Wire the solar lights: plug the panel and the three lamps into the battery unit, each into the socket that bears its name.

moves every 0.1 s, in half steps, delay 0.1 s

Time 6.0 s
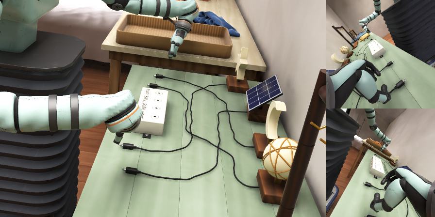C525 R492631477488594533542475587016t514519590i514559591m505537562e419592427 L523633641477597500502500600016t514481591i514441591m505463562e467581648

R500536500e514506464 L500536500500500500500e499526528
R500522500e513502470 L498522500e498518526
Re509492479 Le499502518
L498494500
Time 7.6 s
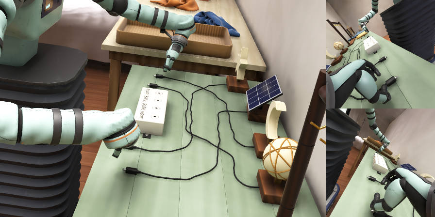C525 R492637477488593534542474587016t514519590i514559591m505537562e422591421 L518646640465594500501500600016t514481591i514441591m505463562e467586652

L488534496501500520500
L494528497
L496518499501500504500
L496508499
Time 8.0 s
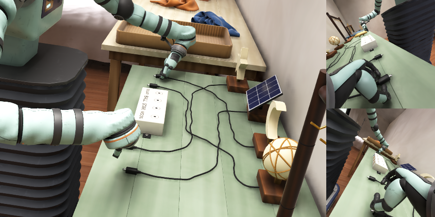C525 R492637477488593534542474587016t514519590i514559591m505537562e422591421 L517651640458591500501501600016t514481590i514441591m505463562e473587646

hold
Li500499500
hold
Lt500498500i500502500
L498498500t500495500i500504500
hold
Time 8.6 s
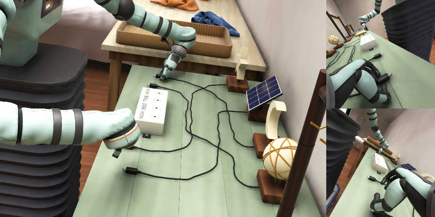C525 R492637477488593534542474587016t514519590i514559591m505537562e422591421 L517651639457591501501500600014t514480590i514442591m505463562e473587645

Li500504500
Li500504500
Li500504500
L498500500t500498500i500504500
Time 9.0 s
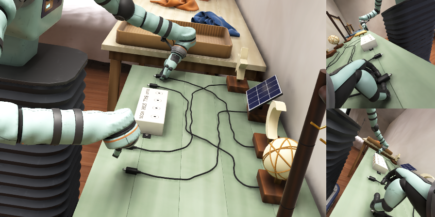C525 R492637477488593534542474587016t514519590i514559591m505537562e422591421 L517652639457591501501500600008t514476590i515447591m505463562e473587645

Lt500497500i500505500
hold
Lt500497500i501504500
L496494499500500498500t500498499i501503499
